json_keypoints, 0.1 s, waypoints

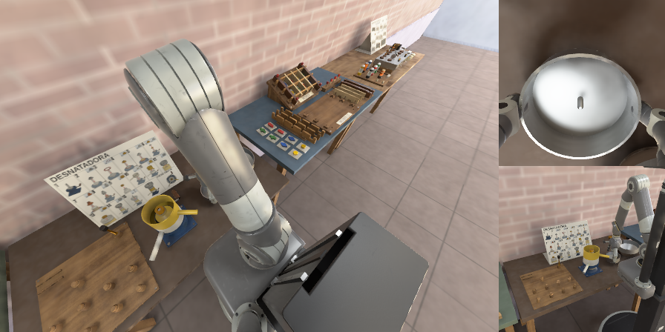R 428 -20 47, 2 -1 -100, 88 -47 2, 112, tips 0 -70 176, 30 99 175, 0 65 178, -30 99 175. Base. Camera -3 109 792, 45 -39 -80, -65 -76 0
{"arm": {"points": [425.6, -19.3, 167.4, 370.0, 10.5, 45.8, 486.5, -51.3, 49.0], "thumb": [0.0, -70.4, 176.1], "index": [30.3, 99.4, 174.8], "middle": [0.0, 64.9, 178.0], "ring": [-30.3, 99.1, 174.9]}, "base": [0.0, 0.0, 0.000]}

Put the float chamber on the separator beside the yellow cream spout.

{"arm": {"points": [425.0, -13.7, 224.4, 373.0, 7.0, 103.2, 481.5, -36.5, 105.6], "thumb": [0.0, -54.8, 177.0], "index": [30.3, 98.0, 175.6], "middle": [0.0, 40.2, 178.0], "ring": [-30.3, 97.9, 175.7]}, "base": [0.0, 0.0, -0.001]}
